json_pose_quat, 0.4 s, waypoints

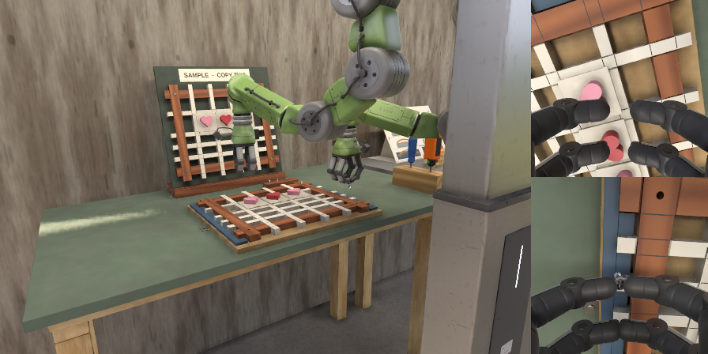R 338 6 916, 1 -1 -100, -9 100 -1, 4, tips 19 -9 130, 18 11 131, -18 6 129, -18 -6 129. L 471 302 966, 0 0 -100, 95 -30 0, 14, tips 19 15 131, 18 -15 130, -18 -15 130, -18 15 130. Base. Camera -486 763 1210, 85 -47 -24, -49 -87 -3
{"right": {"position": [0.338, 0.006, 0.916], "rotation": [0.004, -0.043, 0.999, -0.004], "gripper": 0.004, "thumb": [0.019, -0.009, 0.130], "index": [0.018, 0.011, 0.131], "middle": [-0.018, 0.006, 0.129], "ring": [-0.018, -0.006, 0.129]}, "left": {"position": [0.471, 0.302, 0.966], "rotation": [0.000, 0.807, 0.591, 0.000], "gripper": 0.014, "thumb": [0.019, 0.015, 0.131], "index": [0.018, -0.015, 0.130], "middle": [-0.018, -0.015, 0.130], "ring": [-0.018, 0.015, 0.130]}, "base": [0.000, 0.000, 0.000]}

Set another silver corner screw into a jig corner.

{"right": {"position": [0.271, 0.036, 0.902], "rotation": [-0.001, -0.003, 1.000, -0.001], "gripper": 0.000, "thumb": [0.019, -0.005, 0.128], "index": [0.018, 0.004, 0.127], "middle": [-0.018, 0.003, 0.127], "ring": [-0.018, -0.003, 0.127]}, "left": {"rotation": [0.001, 0.807, 0.591, 0.000], "thumb": [0.019, 0.015, 0.130], "index": [0.018, -0.015, 0.131], "middle": [-0.018, -0.015, 0.131], "ring": [-0.018, 0.015, 0.131]}}
